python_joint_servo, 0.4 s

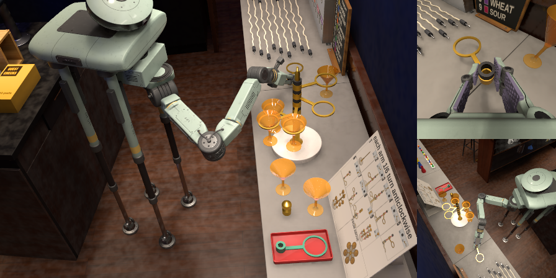R joints 38 78 -76 122 -110 55 20, 693 331 925, 35 75 -56, 91 -42 0, 29. Torso joints 600. Base. Camera 1136 -1261 2209, -36 62 -70, 91 39 -12
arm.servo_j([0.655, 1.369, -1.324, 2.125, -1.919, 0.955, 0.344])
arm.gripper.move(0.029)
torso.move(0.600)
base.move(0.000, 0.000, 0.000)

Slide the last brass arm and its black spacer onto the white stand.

arm.servo_j([0.670, 1.436, -1.224, 2.100, -1.785, 0.997, 0.304])
arm.gripper.move(0.000)
